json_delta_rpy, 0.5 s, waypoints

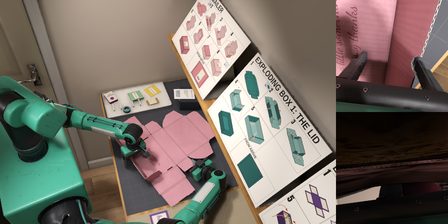R 649 62 18, -17 90 -39, -97 -22 -6, 0. L 410 184 22, -3 0 -100, -99 -11 3, 90. Base. Camera 141 -590 1335, 32 56 -76, 89 -46 4

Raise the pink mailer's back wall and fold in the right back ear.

{"right": {"position": {"x": 0.0, "y": -0.1, "z": 0.4}, "rotation": {"roll": 0.1, "pitch": 0.0, "yaw": 0.0}}, "left": {"position": {"x": -1.0, "y": -0.3, "z": -18.0}, "rotation": {"roll": 0.0, "pitch": 0.2, "yaw": 0.0}}}
